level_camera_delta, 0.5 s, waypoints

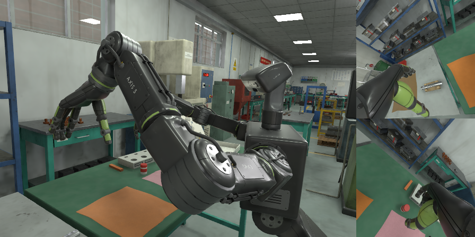R -150 269 1050, 7 100 0, -84 6 54, 45, tips 15 5 125, 16 86 126, 6 44 74, -10 40 66, -21 39 60. L -213 140 531, 0 100 0, 95 0 -30, 96, tips 15 12 123, 21 -106 124, 4 -106 125, -13 -107 122, -28 -104 102. Base. Camera 472, 1 16 99, 100 -5 0

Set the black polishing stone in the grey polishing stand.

R540526540502543489478t500516499i500481499m500500499r500500500l500500499 L500500500 B500500500
